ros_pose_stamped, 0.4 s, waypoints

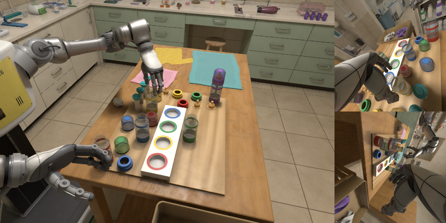R 618 -149 1052, 90 10 -42, -18 97 -16, 78, tips 11 4 134, 25 98 136, 6 98 135, -11 99 131. L 559 333 1008, 0 0 -100, -80 61 0, 74, tips 11 -6 134, 25 -96 135, 6 -96 135, -11 -43 72. Base. Camera 858 -357 1499, -24 73 -64, 94 33 2
right_pose: {position: {x: 0.6182, y: -0.1494, z: 1.0520}, orientation: {x: -0.120, y: 0.835, z: -0.017, w: 0.537}}
right_gripper: {position: 0.0778}
right_thumb: {thumb_x: 0.0110, thumb_y: 0.0042, thumb_z: 0.1339}
right_index: {index_x: 0.0246, index_y: 0.0980, index_z: 0.1355}
right_middle: {middle_x: 0.0064, middle_y: 0.0984, middle_z: 0.1353}
right_ring: {ring_x: -0.0112, ring_y: 0.0988, ring_z: 0.1313}
left_pose: {position: {x: 0.5589, y: 0.3327, z: 1.0084}, orientation: {x: -0.444, y: 0.896, z: 0.000, w: 0.002}}
left_gripper: {position: 0.0737}
left_thumb: {thumb_x: 0.0113, thumb_y: -0.0060, thumb_z: 0.1342}
left_index: {index_x: 0.0253, index_y: -0.0959, index_z: 0.1351}
left_middle: {middle_x: 0.0065, middle_y: -0.0960, middle_z: 0.1353}
left_ring: {ring_x: -0.0108, ring_y: -0.0434, ring_z: 0.0717}
base: {forward: 0.0000, left: 0.0000, turn_left: 0.000}

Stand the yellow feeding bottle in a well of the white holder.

right_pose: {position: {x: 0.6183, y: -0.1492, z: 1.0519}, orientation: {x: -0.120, y: 0.835, z: -0.017, w: 0.537}}
right_gripper: {position: 0.0776}
right_thumb: {thumb_x: 0.0114, thumb_y: 0.0038, thumb_z: 0.1339}
right_index: {index_x: 0.0245, index_y: 0.0974, index_z: 0.1356}
right_middle: {middle_x: 0.0064, middle_y: 0.0976, middle_z: 0.1353}
right_ring: {ring_x: -0.0113, ring_y: 0.0991, ring_z: 0.1313}
left_pose: {position: {x: 0.5600, y: 0.3329, z: 0.9682}, orientation: {x: -0.444, y: 0.896, z: -0.001, w: 0.001}}
left_gripper: {position: 0.0577}
left_thumb: {thumb_x: 0.0127, thumb_y: -0.0142, thumb_z: 0.1335}
left_index: {index_x: 0.0253, index_y: -0.0852, index_z: 0.1351}
left_middle: {middle_x: 0.0065, middle_y: -0.0872, middle_z: 0.1353}
left_ring: {ring_x: -0.0100, ring_y: -0.0432, ring_z: 0.0714}
base: {forward: 0.0000, left: -0.0001, turn_left: 0.000}
